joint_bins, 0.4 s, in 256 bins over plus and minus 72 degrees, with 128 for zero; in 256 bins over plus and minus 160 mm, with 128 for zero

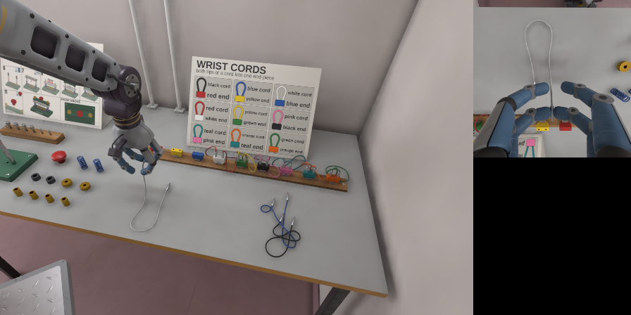R joints -43 15 118 1 45 -98, 651 315 104, 3 4 -100, -77 63 0, 17, tips 19 -11 141, 18 22 145, -18 9 131, -18 -10 131. Torso joints 300. Camera 601 -259 622, 38 63 -67, 87 -49 3

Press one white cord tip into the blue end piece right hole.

132 110 137 129 124 151 33 128 128 128 128 128 128 128 128 128 128 128 128 128
